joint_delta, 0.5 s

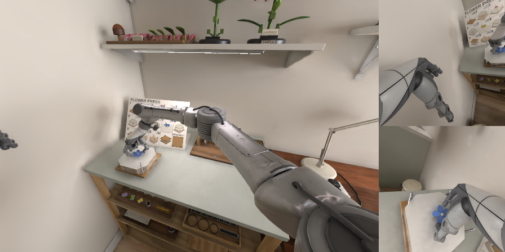R joints 84 30 -75 56 123 -66 -55, 745 -39 66, -9 0 -100, 0 100 0, 32, tips 14 17 125, 17 83 124, 7 48 70, -11 45 62. L joints 96 85 -74 104 -93 72 -137, 602 300 305, 0 0 -100, -100 0 0, 104, tips 9 10 133, 25 -112 135, 6 -113 135, -11 -113 131. Torso joints 686. Base. Head -27 30. Camera 138 -39 559, 77 -39 -51, -45 -89 0

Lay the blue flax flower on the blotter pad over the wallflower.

R494496501495496503496485t500505500i500496499m500500500r500500500 B500500500
